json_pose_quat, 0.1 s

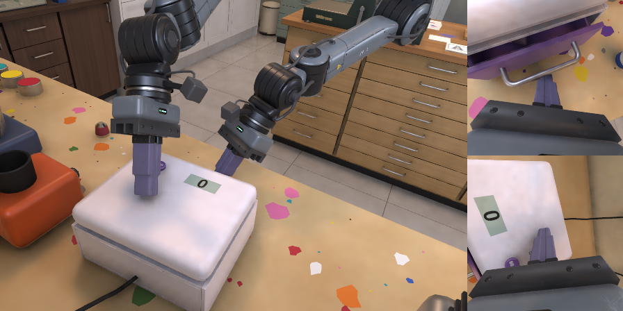R 719 -19 128, 50 34 -80, 85 -1 53, 0. L 546 -3 30, 51 -24 -82, -42 -91 0, 0. Camera 966 250 454, -71 -38 -60, -52 85 7
{"right": {"position": [0.719, -0.019, 0.128], "rotation": [0.075, 0.640, 0.699, 0.311], "gripper": 0.000}, "left": {"position": [0.546, -0.003, 0.030], "rotation": [0.064, 0.932, -0.207, 0.290], "gripper": 0.000}}

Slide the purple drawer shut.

{"right": {"position": [0.718, -0.020, 0.122], "rotation": [0.073, 0.641, 0.700, 0.308]}, "left": {"position": [0.554, -0.002, 0.031], "rotation": [0.064, 0.932, -0.206, 0.292]}}
